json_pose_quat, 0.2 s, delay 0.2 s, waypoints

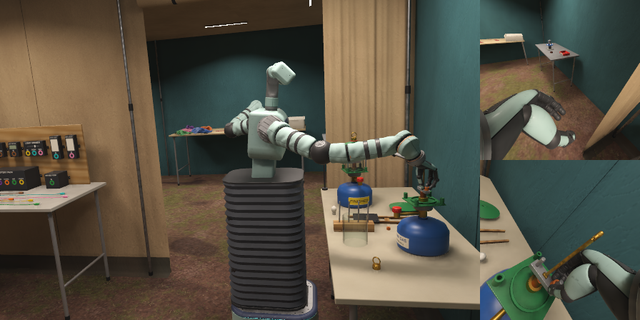R 634 -438 249, 0 8 -100, 94 35 3, 7, tips 13 29 104, 18 48 105, 3 50 105. L -2 621 388, 65 -19 -74, -8 -98 19, 30, tips 13 -18 104, 18 -61 105, 3 -60 105. Base. Camera 244 -1858 638, -20 96 -18, 98 19 -7
{"right": {"position": [0.634, -0.438, 0.249], "rotation": [0.022, -0.571, -0.820, -0.034], "gripper": 0.007, "thumb": [0.013, 0.029, 0.104], "index": [0.018, 0.048, 0.105], "middle": [0.003, 0.050, 0.105]}, "left": {"position": [-0.002, 0.621, 0.388], "rotation": [0.103, 0.933, -0.002, 0.346], "gripper": 0.030, "thumb": [0.013, -0.018, 0.104], "index": [0.018, -0.061, 0.105], "middle": [0.003, -0.060, 0.105]}, "base": [0.000, 0.000, 0.000]}

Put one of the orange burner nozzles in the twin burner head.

{"right": {"position": [0.635, -0.439, 0.249], "gripper": 0.000, "thumb": [0.013, 0.031, 0.104], "index": [0.018, 0.047, 0.105], "middle": [0.003, 0.049, 0.105]}, "left": {"position": [-0.003, 0.621, 0.388], "rotation": [0.105, 0.932, -0.001, 0.346], "index": [0.018, -0.060, 0.105], "middle": [0.003, -0.061, 0.105]}, "base": [0.000, 0.000, -0.001]}
